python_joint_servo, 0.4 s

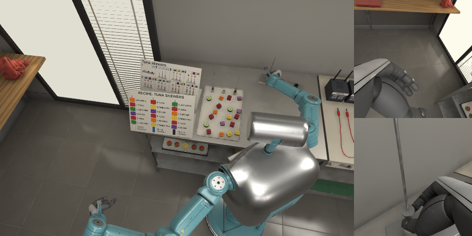R joints 57 54 -62 65 16 -59 142, 623 -577 79, 69 -6 -72, -10 -100 0, 2, tips 15 36 124, 16 60 125, 7 45 63. L joints 110 115 -68 70 102 -96 36, 218 684 340, 37 -64 -67, -52 -74 42, 36, tips 15 -21 125, 21 -72 126, 4 -72 125. Torso joints 353. Base. Camera -176 470 1433, 49 -19 -85, -45 -89 -6
right.servo_j([0.994, 0.941, -1.085, 1.138, 0.273, -1.026, 2.482])
right.gripper.move(0.002)
right.move_thumb(0.015, 0.036, 0.124)
right.move_index(0.016, 0.060, 0.125)
right.move_middle(0.007, 0.045, 0.063)
left.servo_j([1.914, 2.015, -1.194, 1.227, 1.777, -1.681, 0.628])
left.gripper.move(0.036)
left.move_thumb(0.015, -0.021, 0.125)
left.move_index(0.021, -0.072, 0.126)
left.move_middle(0.004, -0.072, 0.125)
torso.move(0.353)
base.move(0.000, 0.000, 0.000)

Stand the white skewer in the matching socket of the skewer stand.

right.servo_j([0.978, 0.924, -1.085, 1.112, 0.255, -1.006, 2.497])
right.gripper.move(0.000)
right.move_thumb(0.016, 0.045, 0.121)
right.move_index(0.017, 0.051, 0.122)
right.move_middle(0.007, 0.045, 0.062)
left.servo_j([1.914, 2.015, -1.194, 1.226, 1.777, -1.681, 0.628])
left.move_thumb(0.015, -0.022, 0.125)
left.move_index(0.021, -0.073, 0.126)
left.move_middle(0.005, -0.073, 0.125)
